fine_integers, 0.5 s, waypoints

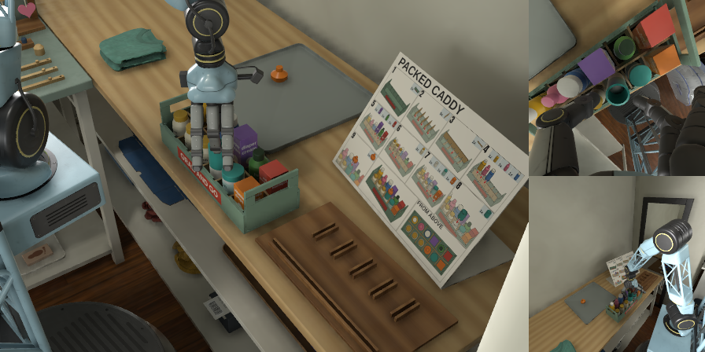R 451 -133 947, 0 -5 -100, -71 -70 4, 57, tips 0 -41 176, 30 124 158, 0 39 178, -30 124 158. Base. Camera -224 -967 1778, 52 53 -67, 72 -70 0
45111,-13324,94726,28504,-11988,298,5686,0,-4128,17604,3034,12355,15782,0,3888,17768,-3034,12379,15774,0,0,0

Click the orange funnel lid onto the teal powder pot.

54299,-8539,99385,28711,-11943,-620,3703,0,-3234,17610,3034,12456,15699,0,2769,17798,-3034,12438,15638,16,0,-2
